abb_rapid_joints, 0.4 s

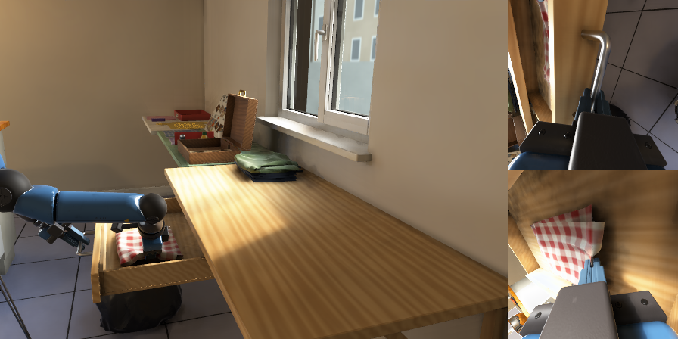R joints 2 24 59 35 -86 -5, 575 -104 735, 0 58 -82, -1 -82 -58, 4. L joints -46 -21 104 -39 -55 -29, 387 59 720, 71 0 -70, -70 1 -71, 12. Torso joints 640. Base. Camera 486 -1208 1264, 33 91 -25, 94 -34 2
T_ROB_R: MoveAbsJ [1.9,24.3,59.3,35.3,-85.6,-4.8], vmax, fine, tool0;
T_ROB_R: g_MoveTo 4.0;
T_ROB_L: MoveAbsJ [-46.4,-21.0,104.1,-38.7,-55.0,-29.2], vmax, fine, tool0;
T_ROB_L: g_MoveTo 12.0;
Set_torso [640.5];
Set_base [0.0,0.0,0.0];

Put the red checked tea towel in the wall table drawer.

T_ROB_R: MoveAbsJ [2.0,24.5,58.3,35.3,-85.0,-5.3], vmax, fine, tool0;
T_ROB_R: g_MoveTo 6.4;
T_ROB_L: MoveAbsJ [-46.3,-21.0,104.0,-38.7,-55.1,-29.2], vmax, fine, tool0;
T_ROB_L: g_MoveTo 10.7;
Set_base [0.2,0.0,0.0];
